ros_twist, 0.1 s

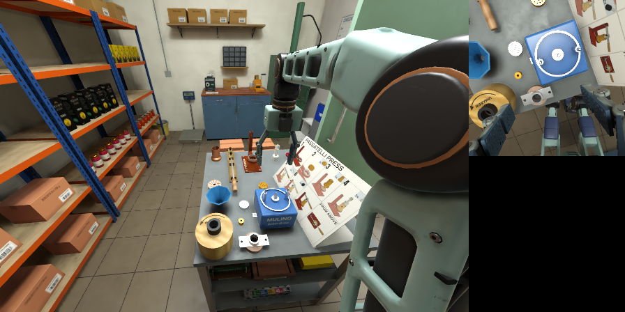R 476 114 1156, 0 -1 -100, 24 -97 1, 95. Base. Head 12 33. Camera 7 155 1467, 82 18 -55, 22 -98 0

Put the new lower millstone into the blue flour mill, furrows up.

twist: {linear: {x: 0.000, y: 0.000, z: 0.000}, angular: {x: 0.00, y: 0.00, z: 0.00}}
gripper: {position: 0.095}
cmd_vel: {linear: {x: -0.061, y: 0.117}, angular: {z: 0.37}}
head: {pan: 0.00, tilt: 0.00}
